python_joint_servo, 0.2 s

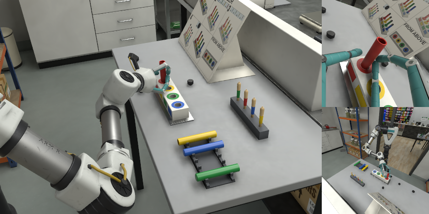R joints 32 29 -63 106 -13 -44 148, 684 31 73, 84 40 -36, 43 -90 2, 22, tips 0 -38 200, 6 4 200, -6 3 200. Torso joints 427. Base. Camera 41 -855 679, 47 68 -56, 80 -60 -6
arm.servo_j([0.561, 0.508, -1.101, 1.842, -0.219, -0.769, 2.583])
arm.gripper.move(0.022)
arm.move_thumb(0.000, -0.038, 0.200)
arm.move_index(0.006, 0.004, 0.200)
arm.move_middle(-0.006, 0.003, 0.200)
torso.move(0.427)
base.move(0.000, 0.000, 0.000)

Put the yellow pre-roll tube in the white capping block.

arm.servo_j([0.555, 0.527, -1.099, 1.875, -0.214, -0.782, 2.581])
arm.move_index(0.006, 0.004, 0.199)
arm.move_middle(-0.005, 0.004, 0.199)
